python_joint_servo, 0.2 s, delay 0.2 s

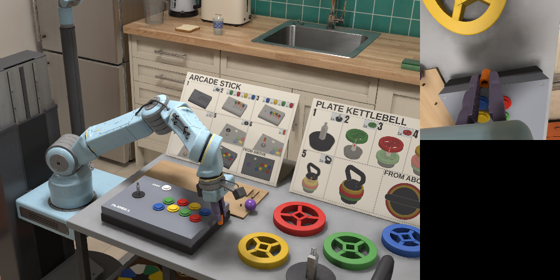R joints 163 -59 106 61 32 101 108, 715 -120 85, 21 0 -98, 0 -100 0, 13. Torso joints 323. Camera 1314 -1195 912, -45 77 -44, 86 51 1
arm.servo_j([2.849, -1.028, 1.843, 1.062, 0.566, 1.757, 1.883])
arm.gripper.move(0.013)
torso.move(0.323)

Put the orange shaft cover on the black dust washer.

arm.servo_j([2.690, -0.829, 1.777, 1.356, 0.433, 1.714, 1.797])
arm.gripper.move(0.008)
torso.move(0.322)
